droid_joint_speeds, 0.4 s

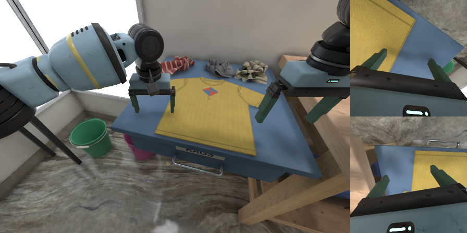R joints 153 54 -95 113 -69 99 -120, 466 -257 243, 0 0 -100, 0 100 0, 110. L joints 129 17 -83 77 91 -98 61, 594 70 153, 0 0 -100, 0 100 0, 110. Torso joints 242. Base. Head 0 45. Camera 244 0 465, 71 0 -71, 0 -100 0

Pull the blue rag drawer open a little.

[-0.01, 0.00, -0.01, -0.02, -0.01, 0.00, -0.02, 0.00, 0.00, -0.01, 0.00, -0.03, 0.00, 0.00, -0.02, 0.00, 0.000, -0.116, 0.049, -0.123, 0.00, 0.00]
